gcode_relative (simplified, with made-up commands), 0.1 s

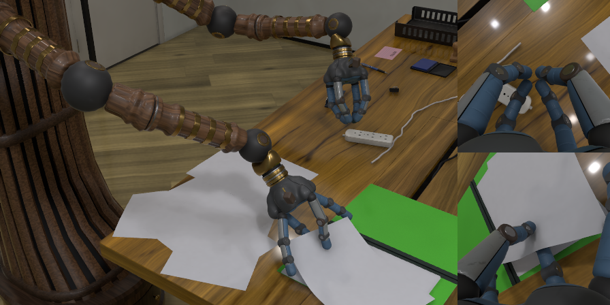R 980 -23 44, 71 -5 -71, -71 4 -71, 0, tips 0 -9 181, 126 0 171, 1 7 182, -127 0 171. L 814 471 111, 42 -42 -81, -10 -90 42, 15, tips 0 17 179, 17 0 179, 0 -17 179, -18 0 179. Base. Camera 1471 -1064 998, -50 69 -52, 82 58 -2

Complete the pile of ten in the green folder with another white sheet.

T1 G91 G1 X0.2 Y-1.0 Z-0.2 A0.3 B-0.3 C1.1 S0.2
T2 G91 G1 X0.0 Y0.0 Z0.0 A0.0 B0.0 C0.0 S14.7
